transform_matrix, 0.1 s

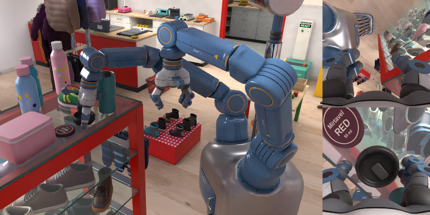R 641 -105 1506, 24 1 -97, 4 -100 0, 93, tips 0 -58 116, 15 57 117, -15 57 117. L 350 67 1616, 0 0 -100, 99 13 0, 58, tips 0 41 115, 15 -40 117, -16 -39 118. Camera 556 914 2033, -18 -88 -45, -98 20 0
right matrix: 0.970 0.041 0.241 0.641 0.040 -0.999 0.008 -0.105 0.241 0.002 -0.970 1.506; gripper: 0.093; thumb: 0.000 -0.058 0.116; index: 0.015 0.057 0.117; middle: -0.015 0.057 0.117
left matrix: -0.128 0.992 -0.003 0.350 0.992 0.128 -0.001 0.067 -0.001 -0.003 -1.000 1.616; gripper: 0.058; thumb: 0.000 0.041 0.115; index: 0.015 -0.040 0.117; middle: -0.016 -0.039 0.118

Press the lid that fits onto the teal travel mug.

right matrix: 0.969 0.041 0.242 0.641 0.039 -0.999 0.011 -0.105 0.243 -0.001 -0.970 1.506; gripper: 0.082; thumb: 0.000 -0.053 0.116; index: 0.015 0.051 0.117; middle: -0.016 0.051 0.117
left matrix: -0.128 0.992 -0.002 0.350 0.992 0.128 -0.001 0.067 -0.001 -0.003 -1.000 1.616; middle: -0.016 -0.040 0.117
